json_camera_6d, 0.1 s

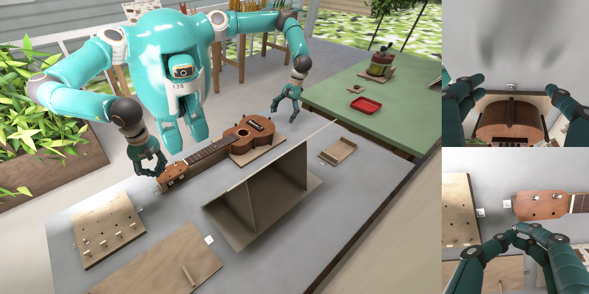R -210 79 678, 6 69 72, 79 -47 38, 0, tips 0 -7 144, 12 9 147, -12 2 144. L 294 -155 1018, -21 81 54, 58 55 -60, 89, tips 0 54 145, 12 -53 147, -12 -53 147. Base. Camera 646, -3 -73 -68
{"right": {"position": [-0.210, 0.079, 0.678], "rotation": [-0.608, -0.549, 0.574, 0.792, -0.475, 0.384], "gripper": 0.000, "thumb": [0.000, -0.007, 0.144], "index": [0.012, 0.009, 0.147], "middle": [-0.012, 0.002, 0.144]}, "left": {"position": [0.294, -0.155, 1.018], "rotation": [0.788, -0.190, 0.585, 0.580, 0.548, -0.603], "gripper": 0.089, "thumb": [0.000, 0.054, 0.145], "index": [0.012, -0.053, 0.147], "middle": [-0.012, -0.053, 0.147]}, "base": [0.000, 0.000, 0.000]}

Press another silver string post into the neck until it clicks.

{"right": {"position": [-0.168, 0.055, 0.706], "rotation": [-0.608, -0.558, 0.565, 0.790, -0.491, 0.366], "gripper": 0.000, "thumb": [0.000, 0.003, 0.140], "index": [0.012, -0.004, 0.141], "middle": [-0.012, -0.001, 0.142]}, "left": {"position": [0.294, -0.155, 1.018], "rotation": [0.788, -0.190, 0.585, 0.580, 0.548, -0.603], "gripper": 0.089, "thumb": [0.000, 0.054, 0.145], "index": [0.012, -0.053, 0.147], "middle": [-0.012, -0.053, 0.147]}, "base": [0.000, 0.000, 0.000]}
